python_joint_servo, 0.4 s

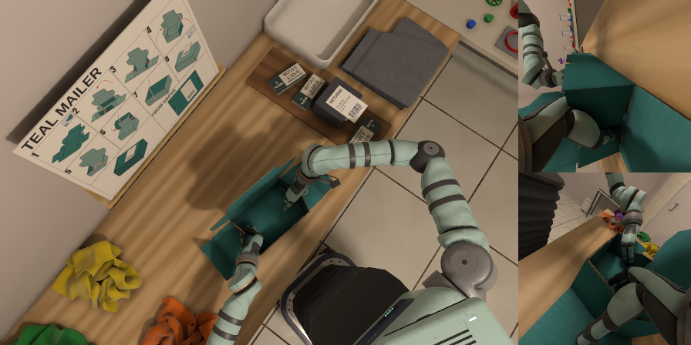R joints 65 51 -61 93 122 -70 -23, 475 -101 25, -14 0 -99, 3 100 0, 60, tips 13 -11 103, 13 87 104, 5 37 62. L joints 43 51 -52 117 43 -48 -14, 505 88 25, 69 2 -72, -4 100 -1, 0, tips 11 -32 104, 17 -41 105, 2 -41 105. Torso joints 196. Base. Camera 429 102 1197, 16 -15 -98, -66 -75 0
right.servo_j([1.131, 0.893, -1.073, 1.622, 2.124, -1.229, -0.405])
right.gripper.move(0.060)
right.move_thumb(0.013, -0.011, 0.103)
right.move_index(0.013, 0.087, 0.104)
right.move_middle(0.005, 0.037, 0.062)
left.servo_j([0.755, 0.883, -0.904, 2.044, 0.756, -0.832, -0.247])
left.gripper.move(0.000)
left.move_thumb(0.011, -0.032, 0.104)
left.move_index(0.017, -0.041, 0.105)
left.move_middle(0.002, -0.041, 0.105)
torso.move(0.196)
base.move(0.000, 0.000, 0.000)

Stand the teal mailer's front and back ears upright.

right.servo_j([1.205, 0.955, -1.047, 1.695, 2.181, -1.274, -0.326])
right.gripper.move(0.033)
right.move_thumb(0.013, 0.009, 0.091)
right.move_index(0.013, 0.069, 0.093)
left.servo_j([0.737, 0.871, -0.905, 2.022, 0.716, -0.803, -0.266])
left.move_thumb(0.017, -0.062, 0.088)
left.move_index(0.016, -0.022, 0.094)
left.move_middle(0.005, -0.032, 0.099)
